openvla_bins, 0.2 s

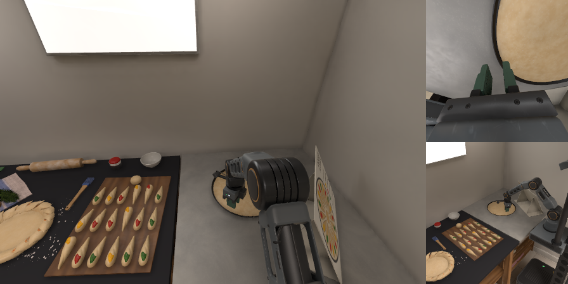R 87 255 815, 1 84 54, 55 -46 70, 24. Base. Camera 739, 0 -84 -54

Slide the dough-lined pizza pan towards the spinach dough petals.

123 134 132 127 123 125 65 128 128 128
